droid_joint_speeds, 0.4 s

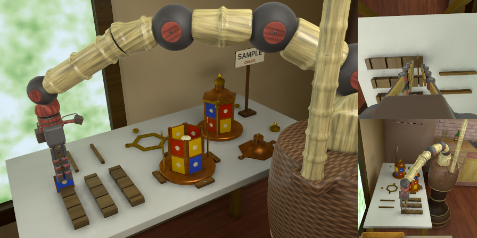R joints -51 62 16 41 -1 61 -38, 545 634 856, 1 0 -100, 100 -2 1, 21. Torso joints 257. Base. Camera -402 743 1444, 78 -45 -43, -52 -86 -5

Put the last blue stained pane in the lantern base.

[0.00, 0.03, -0.01, -0.02, 0.00, 0.01, 0.02, 1.00, 0.000, 0.000, 0.000, 0.000]
